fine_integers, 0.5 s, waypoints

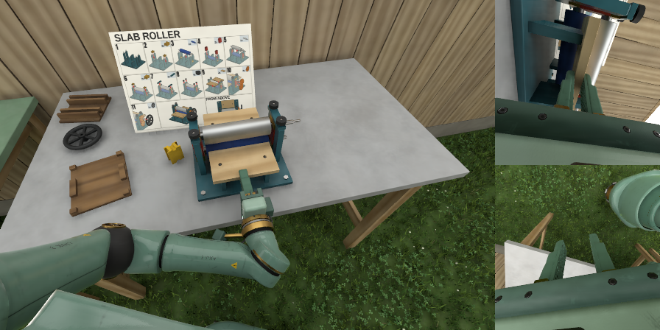R 317 -422 302, 2 0 -100, -84 54 -1, 36. L 464 92 82, 91 42 0, 0 0 100, 11. Base. Head 12 52. Camera 145 15 551, 60 13 -79, 21 -98 0
31743,-42190,30162,-15023,27422,-93,3611,46435,9243,8196,9716,15142,15205,1111,0,0,0,2082,9089

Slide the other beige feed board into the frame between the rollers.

34706,-41586,29912,-14693,27388,-38,7611,46171,9153,8169,9785,15214,15168,5111,-10,-6,1,2083,9095
